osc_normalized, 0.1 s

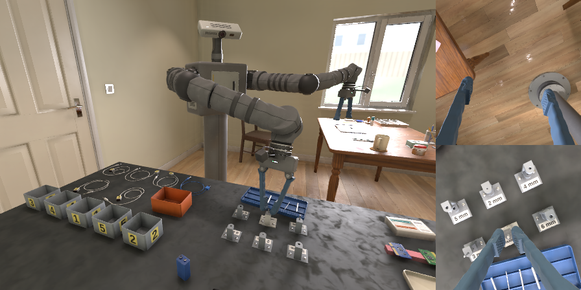R 689 -246 54, 9 -24 -97, -94 -35 0, 13. L 441 615 204, 0 0 -100, 0 -100 0, 124. Camera 1030 -643 407, -80 51 -30, 54 84 0

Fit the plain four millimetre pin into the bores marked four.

[0.000, 0.000, -0.003, 0.000, 0.000, 0.000, 1.00, 0.000, 0.000, 0.000, 0.000, 0.000, 0.000, -1.00]
